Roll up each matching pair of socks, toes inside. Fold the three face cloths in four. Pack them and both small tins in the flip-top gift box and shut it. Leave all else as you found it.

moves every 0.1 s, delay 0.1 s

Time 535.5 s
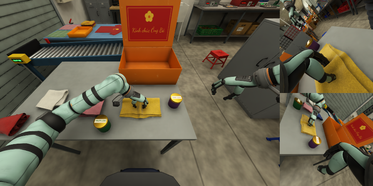C550 R585579312500600500429501571030t513518604i518561605m504561605e629525230 L500615320504600499400504501031t512486605i518443605m503442606e415587284 E500536

L499502499t500494500i500505500m500506500
Lt500494500i500505500m500506500
L499501499t500494500i500505500m500506500
Lt501493500i500505500m500506500
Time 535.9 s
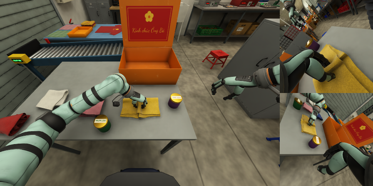C550 R585579312501600500429501571030t513518604i518561605m504561605e629525230 L500615320504600500400504501022t512483605i518448606m503449606e415588284 E500536

Lt501492500i500506500m500506500
Lt501496499i500507499m500507499
Li500507499m500505499
L499501499i500507499m500502499
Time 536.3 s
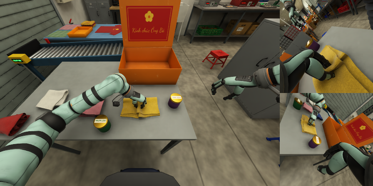C550 R585579312500600500429501571030t513518604i518561605m504561605e629525230 L500615320504600500400504501014t512481605i518454606m503453606e415587284 E500536

Li500506499
Li500507498
Lt502482496i498511496m501507497
Lt503467488i497519490m501512494
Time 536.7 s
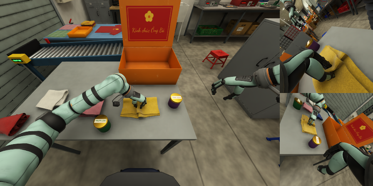C550 R585579312500600500429501571030t513518604i518561605m504561605e629525230 L500615320504600499400504501013t512481605i519458606m503454606e415587284 E500536

L499502499t506458479i496526484m501515492
Li497526484m501514492
Lt507463480
Lt507463480i496527483m501515492
Lt507463480
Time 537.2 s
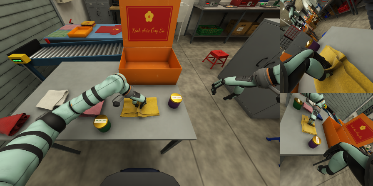C550 R585579312501600500429501571030t513518604i518561605m504561605e629525230 L500615320504600499400504501004t511474603i518459605m503457605e415588284 E500536

Lt507462479i496528482m501516491
Lm501516491
hold
Li495528482m501516491
hold
L498501499t507461479
hold
L499502499
Lm502517491
Lt507461478
hold
L498502500
Lt507460478
hold
hold
hold
Lm502517490
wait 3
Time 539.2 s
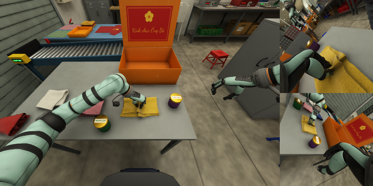C550 R585579312500600500429501571030t513518604i518561605m504561605e629525230 L500615320504600500400504501003t511474604i519458605m503458606e415588284 E500536

hold
L499497499
L499495499500500501500
L498493498500500501500
L498489498500500501500
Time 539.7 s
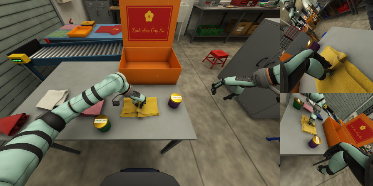C550 R585579312500600500429501571030t513518604i518561605m504561605e629525230 L500614320504600500400504501003t511474604i519458605m504459606e415587284 E500536

L499486498500500501500
L499485498500500501500
R499499499 L499485499500500501500
L498486499500500501500
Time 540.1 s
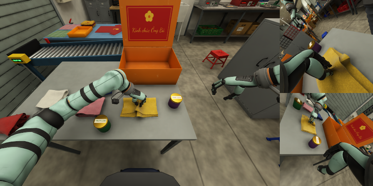C550 R585579312500600500429501571030t513518604i518561605m504561605e629524230 L499609319502600500400502501003t511474604i519459605m504459607e414583286 E500536

L498487499500499501500
L499488499
L499490499500500501500
L499492498
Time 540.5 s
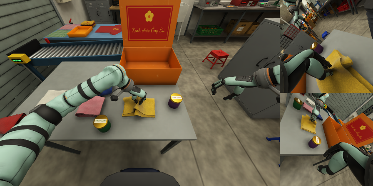C550 R585579312500600500429501571030t513518604i518561605m504561605e629524230 L499604319501600500400501500003t511474604i519459605m504459607e414579288 E500536

L499495498
hold
hold
hold
L499495499500500501500
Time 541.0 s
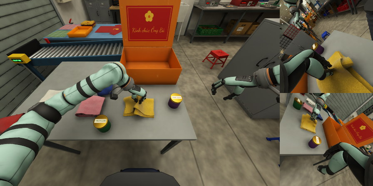C550 R585579312501600500429501571030t513518604i518561605m504561605e629525230 L499602319500600500400500500003t511474604i519459605m504459606e414578288 E500536

L498491499
L498488499500500502500
L498486498500500502500
L497485498500500502500
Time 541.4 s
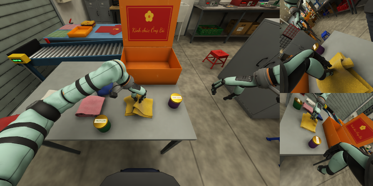C550 R585579312500600500429501571030t513518604i518561605m504561605e629524230 L499599319498600500400498500003t511474604i519459605m504459606e414575289 E500536

L496485498500500503500
L497485499500500503500
L497485499500500503500
L496486498500500504500t507459477
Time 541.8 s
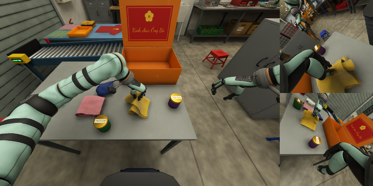C550 R585579312501600500429501571030t513518604i518561605m504561605e629525230 L498593318494600500400494500003t511474604i519459605m504459606e414569291 E500536

L496487498500500504500
L495489498500500504500
L494490497500500505500
L493490497500500507500
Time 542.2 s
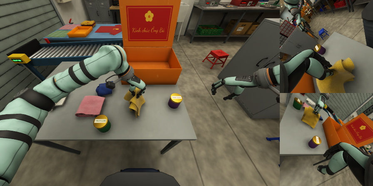C550 R585579312500600500429501571030t513518604i518561605m504561605e629525230 L496588318488599500401488500003t511474604i519459605m504459606e414563293 E500536

L492490497500500508500
L491491497500500509500
L491492496500500509500
L491494496500501509500
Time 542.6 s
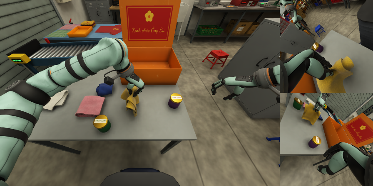C550 R585579312500600500429501571030t513518604i518561605m504561605e629525230 L492584317476597500403476500003t511475604i518459605m504459606e415556294 E500536

L491496496500501509500
L491498497500500510500
L491499497500500510500
L492500496500500510500
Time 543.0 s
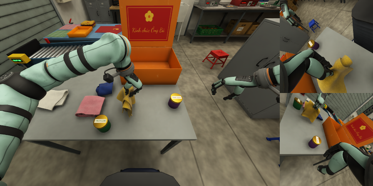C550 R585579312501600500429501571030t513518604i518561605m504561605e629525230 L488583316463593500407463501002t511475605i518460605m504460606e416549295 E500536

L492500496500500511500
L493500497500500509500e507494502
L495500498500500507500e506498502
L497499498
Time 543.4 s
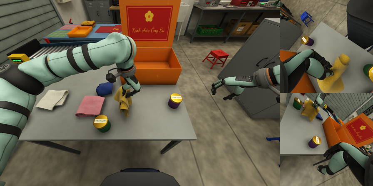C550 R585580312501600500429501571030t513518604i518561605m504561605e629525230 L485583315450586500414450501002t511475605i518460605m504460606e418545296 E500536

hold
hold
hold
hold
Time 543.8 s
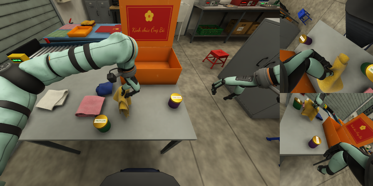C550 R585579312501600500429501571030t513518604i518561605m504561605e629524229 L484583315447585500415447501002t511475605i518460605m504460606e419544296 E500536

L499499499
hold
hold
hold
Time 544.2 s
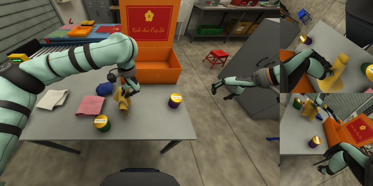C550 R585579312500600500429501571030t513518604i518561605m504561605e629524229 L484583315447585500415447501002t511475605i518460605m504460606e419544296 E500536

hold
hold
hold
L503501498501500503500
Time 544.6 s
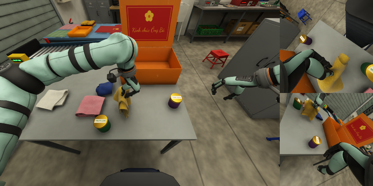C550 R585579312500600500429501571030t513518604i518561605m504561605e629524229 L484583315447585500415447501002t511475605i518460605m504460606e419544296 E500536

L508503497501500505500
L511505497500501506500
L512506497500501507500
L512506497500501506500
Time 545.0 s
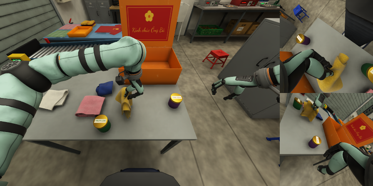C550 R585579312501600500429501571030t513518604i518561605m504561605e629524229 L488586314441580500420441501002t511475605i518460605m504460606e424543298 E500536

L511506496500501505500
L510505496501501505500
L510505497501501504500
L510505497500500503500
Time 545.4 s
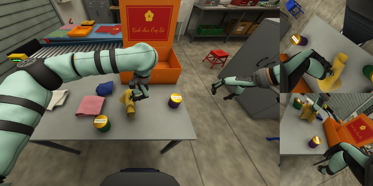C550 R585579312501600500429501571030t513518604i518561605m504561605e629524229 L492588313435576501424435502002t511476605i518460605m504461606e432542299 E500536

L509504497500500503500
L508504497501501503500
L508505497501501502500
L508505497500500502500
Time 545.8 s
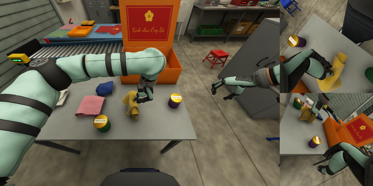C550 R585579312501600500429501571030t513518604i518561605m504561605e629524229 L497591312431572502428431502002t511476605i518461605m504461606e439542299 E500536

L508505497500500502500
L509504498500501502500
L509504498501501502500
L508505497501500502500
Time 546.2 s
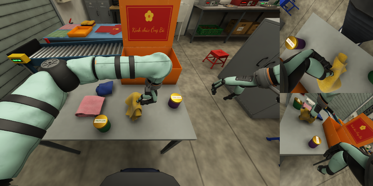C550 R585579312501600500429501571030t513518604i518561605m504561605e629524229 L501594312428570502430428503002t511476605i518461605m504461605e444543299 E500536

L508505497500500502500
L509506497500501502500
L509506497500501502500
L508506497500501502500
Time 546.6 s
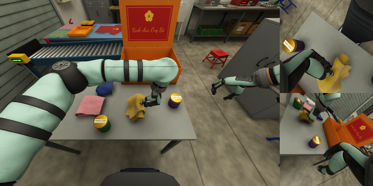C550 R585579312501600500429501571030t513518604i518561605m504561605e629524229 L505596311426568503433426503002t511476605i518461605m504461605e450544299 E500536

L509506496501501502500
L509506496501501502500
L509506497500500502500
L509507497500500502500
